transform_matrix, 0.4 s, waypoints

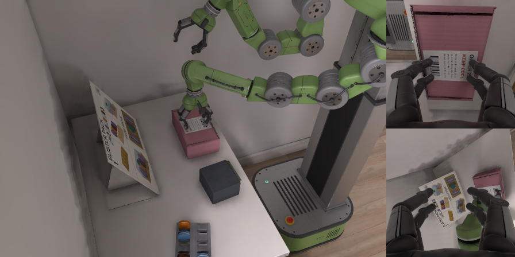R 554 -270 373, 60 -9 -80, -72 37 -58, 65, tips 18 -41 147, 18 41 146, -18 41 146, -18 -40 147. L 566 -123 97, -2 0 -100, 100 -2 -2, 70, tips 19 43 147, 18 -43 146, -18 -43 147, -18 43 146. Base. Camera 935 898 1192, -23 -65 -72, -94 33 0
right matrix: -0.348 -0.724 0.595 0.554 -0.924 0.371 -0.089 -0.270 -0.157 -0.581 -0.799 0.373; gripper: 0.065; thumb: 0.018 -0.041 0.147; index: 0.018 0.041 0.146; middle: -0.018 0.041 0.146; ring: -0.018 -0.040 0.147
left matrix: 0.019 1.000 -0.015 0.566 1.000 -0.019 0.004 -0.123 0.004 -0.015 -1.000 0.097; gripper: 0.070; thumb: 0.019 0.043 0.147; index: 0.018 -0.043 0.146; middle: -0.018 -0.043 0.147; ring: -0.018 0.043 0.146
base: 0.000 0.000 0.000

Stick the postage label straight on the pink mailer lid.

right thumb: 0.018 -0.041 0.146; middle: -0.018 0.040 0.146
left matrix: 0.018 1.000 -0.011 0.566 1.000 -0.018 0.002 -0.123 0.002 -0.011 -1.000 0.089; thumb: 0.019 0.043 0.146
